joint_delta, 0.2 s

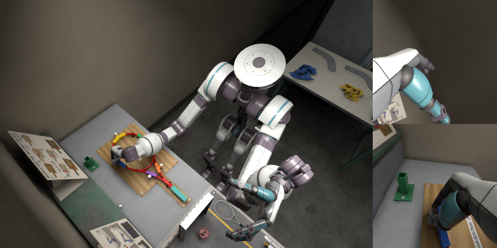R joints 37 12 1 90 -31 -104 99, 733 -461 93, 35 -11 -93, -31 -95 0, 5, tips 22 39 153, 24 73 154, 9 56 78. L joints 87 12 14 107 25 -100 101, 714 324 905, 69 -71 16, -71 -63 31, 119, tips 21 14 152, 30 -130 154, 6 -130 154. Torso joints 549. Base. Camera 961 322 1596, -44 -35 -83, -68 73 5

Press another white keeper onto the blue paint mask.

R493498502494499511507495t501508498i501491497m500500501 L500500500500500500500500t500500500i500500500m500500500 B500500500
